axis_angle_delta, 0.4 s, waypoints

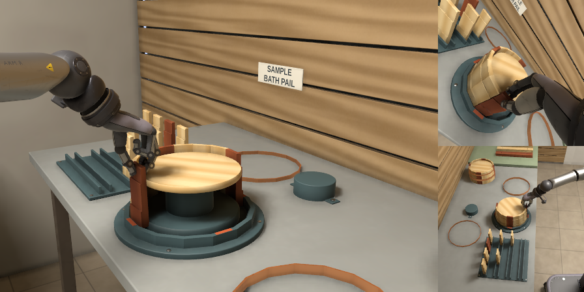R 410 -354 118, 6 0 -100, 99 -13 6, 4, tips 11 30 104, 20 47 105, 5 47 105, -8 36 47. Base. Camera 50 -1004 380, 61 73 -29, 77 -64 0

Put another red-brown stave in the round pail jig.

position: 0.0 0.0 -0.6; gripper: 1.1; thumb: 0.0 -0.4 0.0; index: 0.1 0.5 0.0; middle: 0.0 0.3 0.1; ring: 0.0 0.0 0.0
